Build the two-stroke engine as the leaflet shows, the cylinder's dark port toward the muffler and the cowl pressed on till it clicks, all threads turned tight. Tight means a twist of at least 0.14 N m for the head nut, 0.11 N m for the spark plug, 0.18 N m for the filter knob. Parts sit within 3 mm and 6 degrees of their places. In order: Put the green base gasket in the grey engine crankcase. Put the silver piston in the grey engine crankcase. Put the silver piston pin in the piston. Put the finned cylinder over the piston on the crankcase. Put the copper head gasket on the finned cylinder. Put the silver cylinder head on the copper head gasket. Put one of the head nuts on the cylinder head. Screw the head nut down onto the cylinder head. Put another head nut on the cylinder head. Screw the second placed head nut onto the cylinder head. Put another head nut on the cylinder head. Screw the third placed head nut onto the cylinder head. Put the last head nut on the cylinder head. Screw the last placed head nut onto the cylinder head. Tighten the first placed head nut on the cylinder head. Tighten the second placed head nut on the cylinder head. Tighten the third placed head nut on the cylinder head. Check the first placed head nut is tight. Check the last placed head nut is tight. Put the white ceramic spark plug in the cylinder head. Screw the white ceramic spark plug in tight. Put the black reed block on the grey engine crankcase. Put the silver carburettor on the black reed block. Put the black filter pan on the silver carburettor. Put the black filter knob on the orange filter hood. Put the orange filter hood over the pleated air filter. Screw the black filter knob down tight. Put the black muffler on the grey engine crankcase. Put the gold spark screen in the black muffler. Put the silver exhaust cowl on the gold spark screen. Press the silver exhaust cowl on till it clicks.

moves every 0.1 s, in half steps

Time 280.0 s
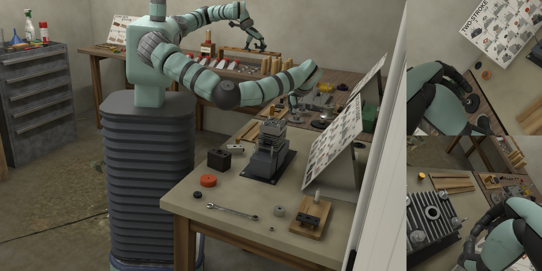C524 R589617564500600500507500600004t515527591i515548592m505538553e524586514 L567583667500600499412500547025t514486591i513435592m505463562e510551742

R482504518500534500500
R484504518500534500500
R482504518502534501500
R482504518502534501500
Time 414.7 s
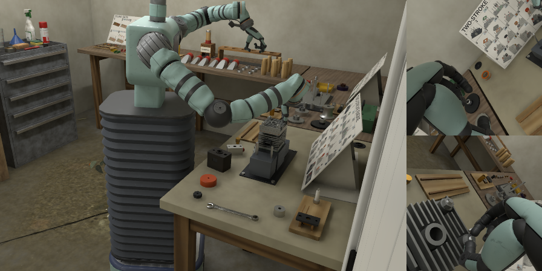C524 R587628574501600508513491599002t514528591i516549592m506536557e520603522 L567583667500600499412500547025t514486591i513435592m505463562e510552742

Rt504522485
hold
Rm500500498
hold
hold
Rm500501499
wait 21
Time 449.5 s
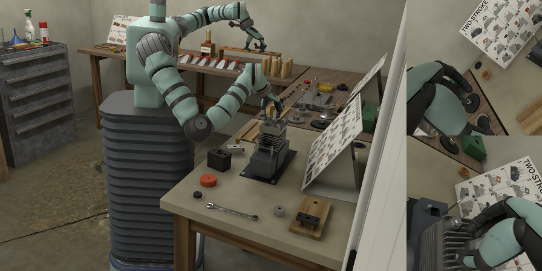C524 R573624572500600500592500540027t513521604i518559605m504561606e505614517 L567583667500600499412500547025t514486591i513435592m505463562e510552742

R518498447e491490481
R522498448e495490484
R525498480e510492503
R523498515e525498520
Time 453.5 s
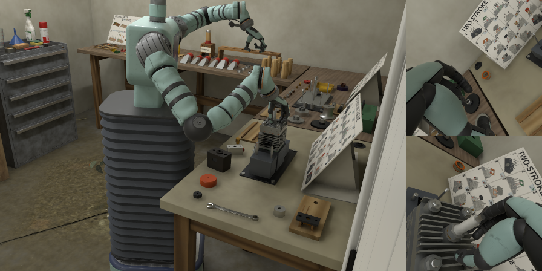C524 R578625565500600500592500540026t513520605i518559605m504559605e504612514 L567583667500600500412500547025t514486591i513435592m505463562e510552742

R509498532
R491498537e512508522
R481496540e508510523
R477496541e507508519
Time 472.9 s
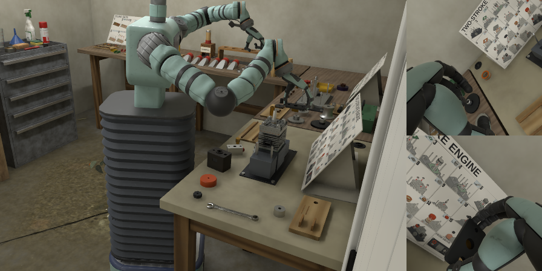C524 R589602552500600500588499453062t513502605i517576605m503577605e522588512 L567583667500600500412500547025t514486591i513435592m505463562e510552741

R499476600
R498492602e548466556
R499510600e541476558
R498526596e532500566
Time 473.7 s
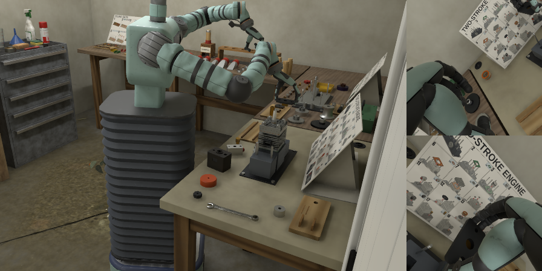C524 R590615592500600500588500452062t513502605i517576605m503577605e536588538 L567583667500600499412500547025t514486591i513435592m505463562e510552742

R497588522
R498580508e481548515
R496564501
R497546497
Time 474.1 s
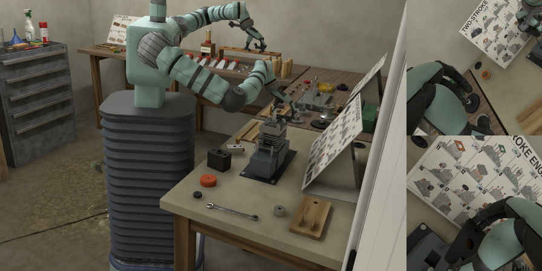C524 R590632595500600500588500452062t513502605i517576605m503577605e532598542 L567583667500600499412500547025t514486591i513435592m505463562e510552741

R497524497500500500500
hold
hold
hold
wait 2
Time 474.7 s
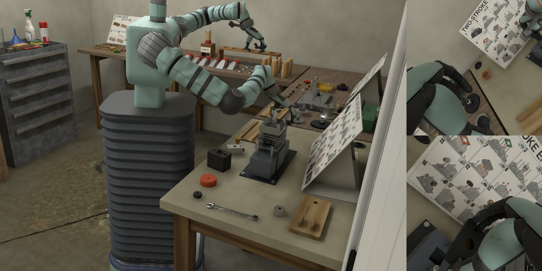C524 R590636595500600500588500452062t513502605i517576605m503577605e531599542 L567583667500600499412500547025t514486591i513435592m505463562e510552742

R497496495t499511500i501492500
hold
hold
hold
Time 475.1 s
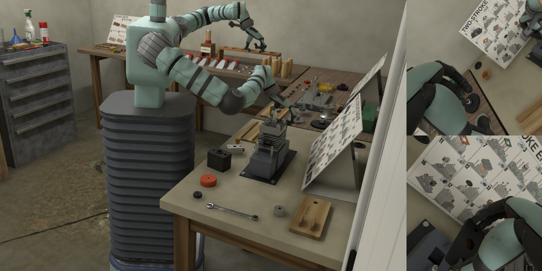C524 R590636595500600500588500452062t511502604i519576605m504577605e531599541 L567583667500600499412500547025t514486591i513435592m505463562e510552742

R497500497498500499500
R497504497496498499500t502511500
R496506499
R498508499
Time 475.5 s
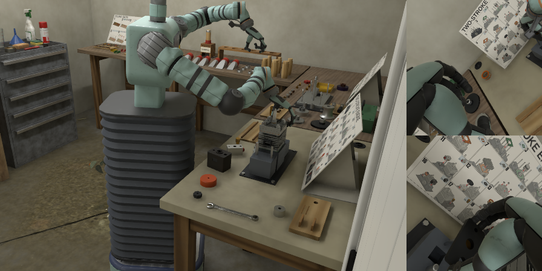C524 R590637595501600498588499453062t512502604i519576605m504577605e531600542 L567583667500600499412500547025t514486591i513435592m505463562e510552742

R499510498
R497510497
hold
R499500498
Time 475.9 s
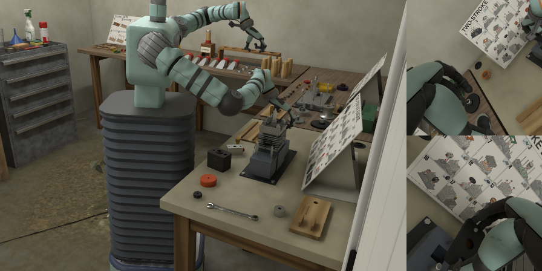C524 R590640595500600498588499453062t512502604i519575605m504577605e531600542 L567583667500600499412500547025t514486591i513435592m505463562e510552742

hold
hold
R498522499
R498546499
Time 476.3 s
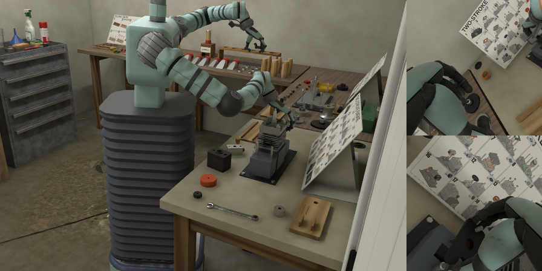C524 R590644595500600498588499453062t512502604i519575605m504576605e530601542 L567583667500600499412500547025t514486591i513435592m505463562e510552742

R499548498499500498500
R499542498
R496532499
R496520499
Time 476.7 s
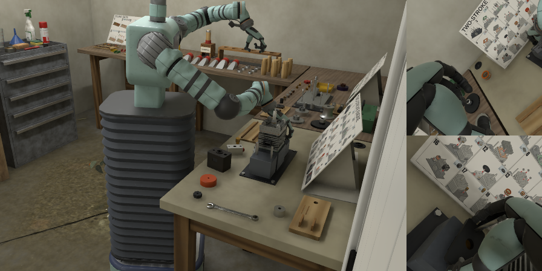C524 R590653595501600497588498453062t513501604i519575605m504576605e528604543 L567583667500600499412500547025t514486591i513435592m505463562e510552741

R499508498
R499500498
hold
hold
Rt501506500i499497500m500499500
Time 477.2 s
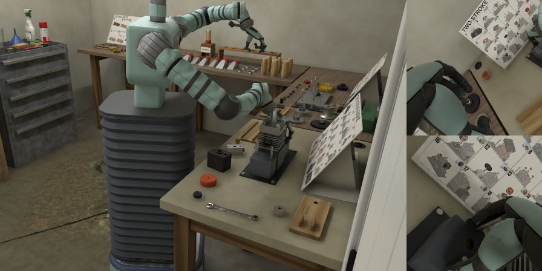C524 R590653595501600497588498453062t513501604i519575605m504576605e528605543 L567583667500600499412500547025t514486591i513435592m505463562e510552742

R499498498500498500500t500499500i500499500m500499500
Ri500501500m500501500
R498496499500502500500t500499500i500502500m500502500e506494502
Rt500499500i500503500m500503500
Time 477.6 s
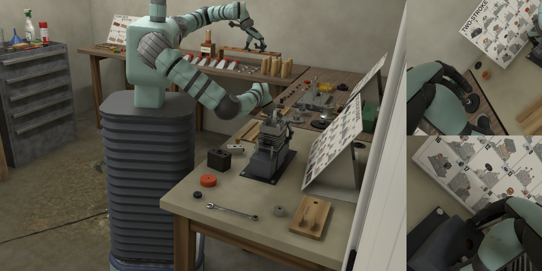C524 R590654595501600497588498453065t513499604i518577605m504577605e529604543 L567583667500600499412500547025t514486591i513435592m505463562e510552741

Rt500498500i500503500m500504500
Rt500495500i500506500m500507500
Rt500497500
Rm500503500
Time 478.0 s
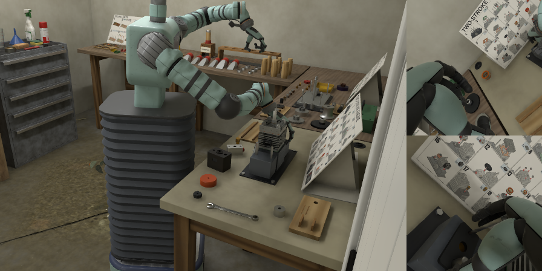C524 R590653595501600497588498453075t513495604i518583605m503584605e529604543 L567583667500600499412500547025t514486591i513435592m505463562e510552742

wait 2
Lt500502504i500497505m500500505
Lt500508510i501489511m499495521
Lt500517513i502481512m498474538
Lt501520509i503483508m499452537
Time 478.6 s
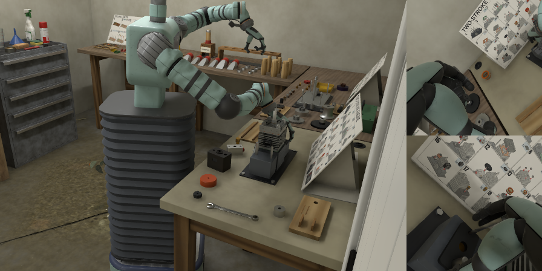C524 R590653595501600497588498453076t513495604i518584605m503584605e529604543 L567583667500600499412500547041t514494601i514422602m504459583e510552741

Lt501515503i503489502m500457522
Lt499507499m499470506
Lt498504499i502499500m499486500
Li501500500
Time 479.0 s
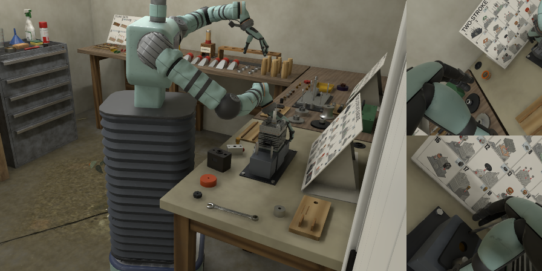C524 R590653595501600497588498453076t513495604i518584605m503584605e529604543 L567583667500600499412500547081t513509604i517411604m504414606e510552741

hold
hold
R497462497 L494510486500512500500t500495502i500505501m500505500
R497426497 L490522472501524498500i500505501
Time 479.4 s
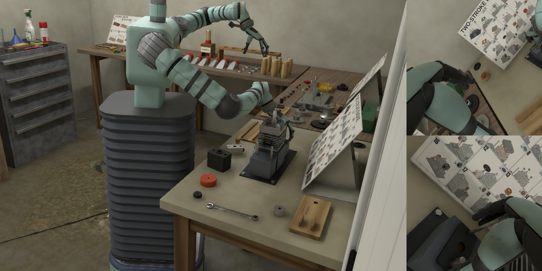C524 R590650595501600497588498453076t513495604i518584605m503584605e529603543 L566584666500600499413500550081t512510603i518414605m503411606e510553741

R496408493500498500500m500499500 L488528465501532498500i500504500
R492404485499494498500e511470476 L486532464501536498500i500498499m500499499
R485412473497484491500e503468455 L486534462499536498500t500496501i500497499m500501500
R479422460494474486500e493472435 L485534460499536498500t500499500i500494499
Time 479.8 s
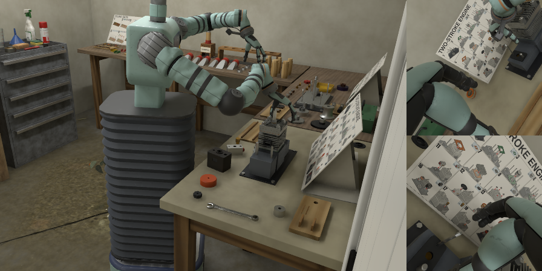C524 R589631592505600497591494459076t513495604i518584605m503584605e530598536 L564592658501600499429501571075t512505605i517420607m503415605e514560740

R473428452495470484500 L485534460501536498500t500499500m500501500
R472430449495468484500 L484534462501536498500t500495501i500498500m500502500
R474434448495468484500 L486534462498536499500t500500499i500498500
R475438451497470482500 L486534462498536499500t501500500m501500500
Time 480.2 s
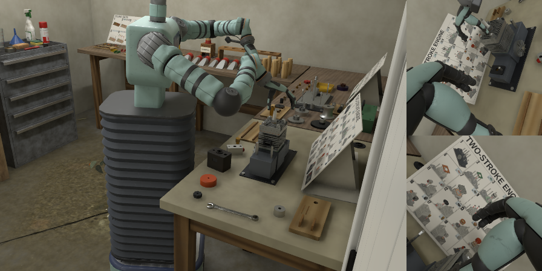C524 R584616581519598496596480482076t513495604i518584605m503584605e525592519 L561600650502600498452502588073t513502605i517416606m503417605e519568736

R473442450499468483500 L486534462501536498500t500496501i500502501m500501500
R473450450499468483500 L486534462501536498500t500502500i500502500
R474484448501470484500 L486534464499536498500t500497500i500501500
R474518448503468482500 L484534464499536498500t500493500i500503500m500503500
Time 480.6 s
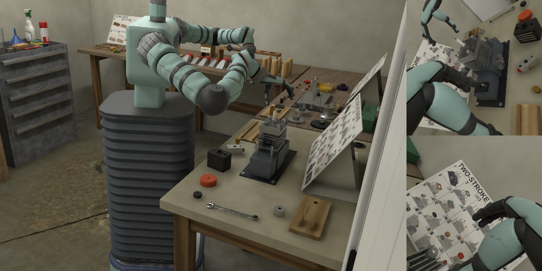C524 R579607571533595501594467505076t513495604i518584605m503584605e512585501 L559608642503600497479503598071t513502605i517420607m503418605e523577731

R474540448503468482500 L486534464501536498500t500487501i500504501m500504500
R473550450503470482500 L486534462501536498500m500504500
R476552455505472483500 L486534462499536498500t500509499i500494498m500498500
R481552461505474485500 L486534464499536498500
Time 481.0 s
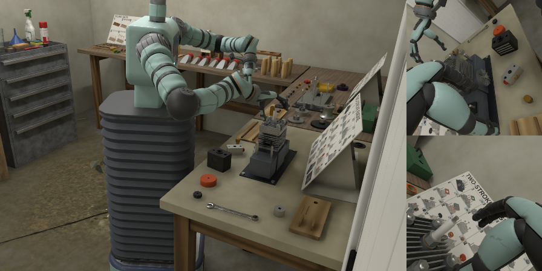C524 R574617560544589513586455524076t513495604i518584605m503583605e491584489 L556617633503600496507503600058t513492606i517423608m503421605e528585723

R485548473503480490500 L487534467501536498500
R490538484504488495500e476508497 L487534467501536498500
R494522494 L487534467499536498500i501495498
R496506499 L487534467499536498500
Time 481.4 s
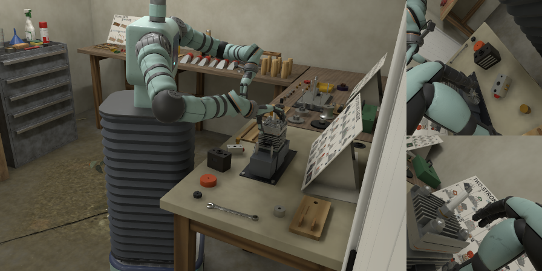C524 R572626556546586519580450532076t513495604i518584605m503583605e483585487 L554625625503600495535503594072t513504605i517421607m503418605e532591714

L485534466501536498500
L485534466501536498500
L486534464499536498500i500495498
L486534464499534498500e509524444
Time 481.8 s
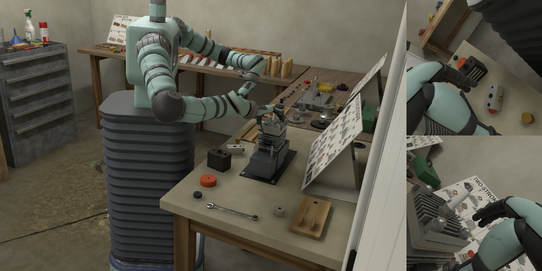C524 R572626556546587519580450532076t513495604i518584605m503583605e483585487 L551633617503600494560503580073t513504605i518420607m503418605e536596702

L487534467501534498500e509522442
L487534467501536498500
L488532465499536498500
L486532464499536498500
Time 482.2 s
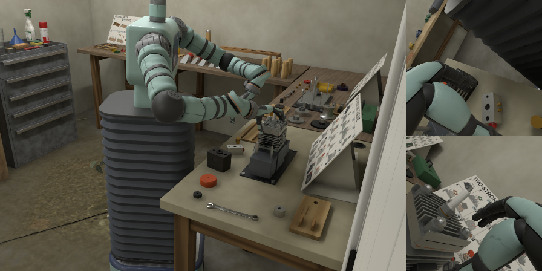C524 R572626556546587519580450532076t513495604i518584605m503583605e483586487 L548642609502600493579503561073t513504605i518419607m503418605e538600689

L485534466499536498500
L487534467499536496500
L487532467499536496500
L485532466501534498500
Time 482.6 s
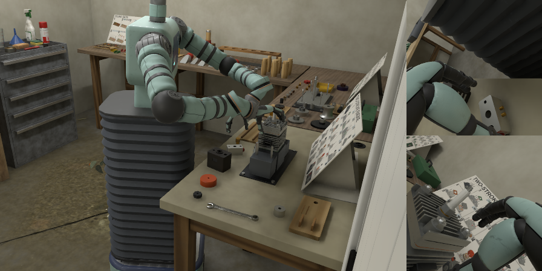C524 R572626556546587519580450532076t513495604i518584605m503583605e483585487 L546650601501600492593502536074t513504605i518418606m503418605e538601675

L487530469501532498500i500497499
L489528474499530498500
L491526481499520498500
L495524490499512498500
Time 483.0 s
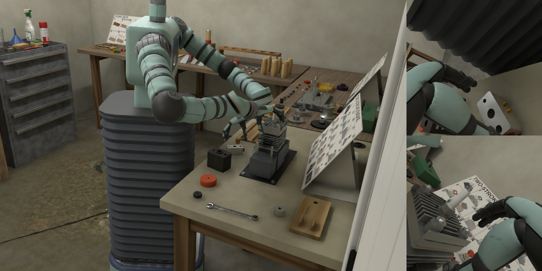C524 R572626556546587519580450532076t513495604i518584605m503583605e483586487 L544657594500600492599501515073t513504605i518419607m503418605e536602663

L497512497
hold
hold
hold
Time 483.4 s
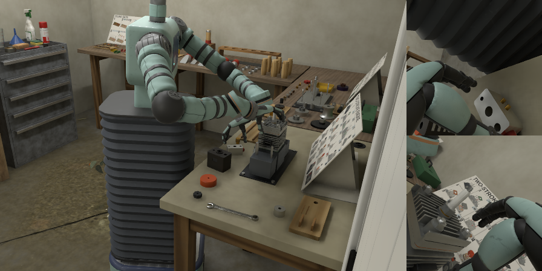C524 R572626556546586519580450532076t513495604i518584605m503583605e483586487 L543659594501600491599500512073t513504605i518419607m503418605e535603661

hold
R499496504 L499498504
R498496506
hold
hold
